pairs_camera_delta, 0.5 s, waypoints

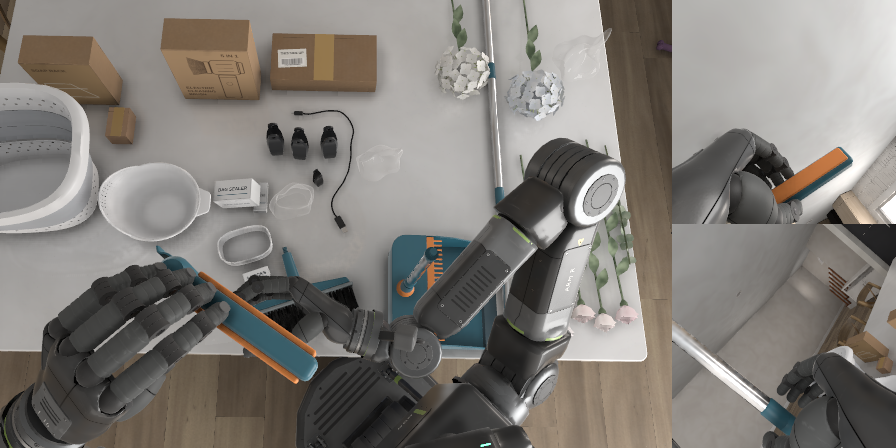R -116 132 708, -92 35 -18, -38 -91 17, 42, tips 15 18 124, 21 75 125, 4 75 125, -13 76 122, -28 78 109. L -91 64 396, 77 -58 26, -13 25 96, 21, tips 16 -27 125, 21 -63 125, 4 -62 125, -12 -64 121, -28 -60 109. Camera 2171, 1 -28 -96

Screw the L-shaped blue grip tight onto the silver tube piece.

R: position x=+1 y=+1 z=-1 rotation rx=+0.0 ry=-0.1 rz=+0.0 grip=-1 thumb thumb_x=+0 thumb_y=+0 thumb_z=+0 index index_x=+0 index_y=+0 index_z=+0 middle middle_x=+0 middle_y=-1 middle_z=+0 ring ring_x=+0 ring_y=+0 ring_z=+0 little little_x=+0 little_y=+0 little_z=+0 | L: position x=+11 y=-16 z=+6 rotation rx=+0.3 ry=-10.2 rz=-33.3 grip=-15 thumb thumb_x=+0 thumb_y=-20 thumb_z=-6 index index_x=+0 index_y=+12 index_z=-4 middle middle_x=-1 middle_y=+3 middle_z=-1 ring ring_x=+0 ring_y=+1 ring_z=+0 little little_x=+0 little_y=+1 little_z=+0
